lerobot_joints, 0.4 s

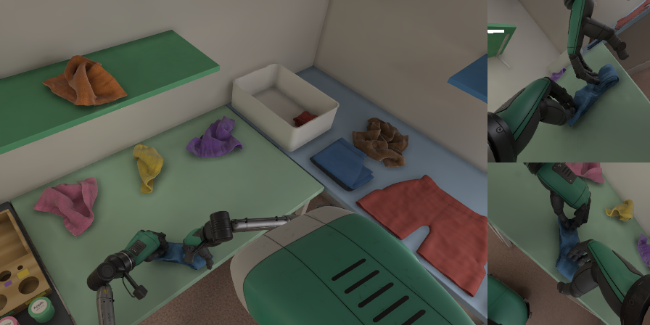R joints 52 33 -59 118 36 -94 55, 434 -49 34, -23 -4 -97, 96 17 -24, 59, tips 15 13 124, 20 87 125, 4 86 125, -13 82 121, -28 84 110. L joints 33 20 -25 85 -94 61 116, 538 15 21, 13 -49 -86, -23 83 -51, 0, tips 15 -39 124, 21 -53 125, 4 -53 125, -13 -49 122, -28 -50 109. Torso joints 214. Base. Camera 9 265 1015, 48 -50 -72, -65 -75 9
{"right_j1.pos": 51.8, "right_j2.pos": 33.5, "right_j3.pos": -59.0, "right_j4.pos": 117.9, "right_j5.pos": 35.9, "right_j6.pos": -93.6, "right_j7.pos": 54.6, "right_grip.pos": 61, "right_thumb_x.pos": 14.8, "right_thumb_y.pos": 12.6, "right_thumb_z.pos": 124.4, "right_index_x.pos": 20.5, "right_index_y.pos": 86.5, "right_index_z.pos": 125.1, "right_middle_x.pos": 3.8, "right_middle_y.pos": 86.3, "right_middle_z.pos": 125.2, "right_ring_x.pos": -13.0, "right_ring_y.pos": 81.7, "right_ring_z.pos": 121.4, "right_little_x.pos": -27.9, "right_little_y.pos": 84.3, "right_little_z.pos": 109.5, "left_j1.pos": 33.5, "left_j2.pos": 20.3, "left_j3.pos": -25.1, "left_j4.pos": 85.0, "left_j5.pos": -94.2, "left_j6.pos": 61.0, "left_j7.pos": 116.0, "left_grip.pos": 0, "left_thumb_x.pos": 14.9, "left_thumb_y.pos": -39.0, "left_thumb_z.pos": 123.7, "left_index_x.pos": 21.4, "left_index_y.pos": -52.9, "left_index_z.pos": 125.0, "left_middle_x.pos": 4.0, "left_middle_y.pos": -53.2, "left_middle_z.pos": 124.7, "left_ring_x.pos": -12.6, "left_ring_y.pos": -48.5, "left_ring_z.pos": 121.9, "left_little_x.pos": -28.0, "left_little_y.pos": -50.1, "left_little_z.pos": 109.3, "t1.pos": 214.0, "forward.pos": 0.0, "left.pos": 0.0, "turn_left.pos": 0.0}

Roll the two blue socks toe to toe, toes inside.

{"right_j1.pos": 45.8, "right_j2.pos": 39.7, "right_j3.pos": -63.7, "right_j4.pos": 129.0, "right_j5.pos": 18.9, "right_j6.pos": -87.7, "right_j7.pos": 62.6, "right_grip.pos": 69, "right_thumb_x.pos": 14.8, "right_thumb_y.pos": 8.6, "right_thumb_z.pos": 124.4, "right_index_x.pos": 21.7, "right_index_y.pos": 88.2, "right_index_z.pos": 125.2, "right_middle_x.pos": 4.8, "right_middle_y.pos": 89.4, "right_middle_z.pos": 125.2, "right_ring_x.pos": -13.0, "right_ring_y.pos": 85.7, "right_ring_z.pos": 121.4, "right_little_x.pos": -27.9, "right_little_y.pos": 87.3, "right_little_z.pos": 109.5, "left_j1.pos": 33.0, "left_j2.pos": 20.4, "left_j3.pos": -25.4, "left_j4.pos": 85.8, "left_j5.pos": -93.9, "left_j6.pos": 61.7, "left_j7.pos": 115.6, "left_grip.pos": 0, "left_thumb_x.pos": 15.1, "left_thumb_y.pos": -37.8, "left_thumb_z.pos": 124.4, "left_index_x.pos": 21.4, "left_index_y.pos": -52.8, "left_index_z.pos": 124.9, "left_middle_x.pos": 4.0, "left_middle_y.pos": -53.1, "left_middle_z.pos": 124.7, "left_ring_x.pos": -12.6, "left_ring_y.pos": -48.5, "left_ring_z.pos": 121.9, "left_little_x.pos": -28.0, "left_little_y.pos": -50.0, "left_little_z.pos": 109.3, "t1.pos": 213.7, "forward.pos": 0.0, "left.pos": 0.0, "turn_left.pos": 0.0}
